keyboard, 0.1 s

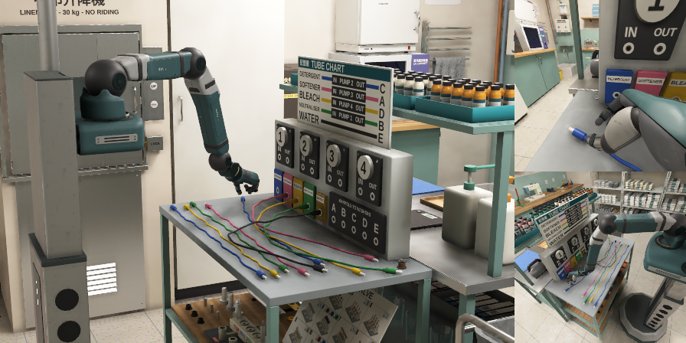R -44 659 2576, -14 77 63, 98 0 21, 11, tips 15 29 124, 15 65 126, 6 44 74. Camera 707, 0 22 98, 100 0 0

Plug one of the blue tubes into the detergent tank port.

> a1 f4 w4
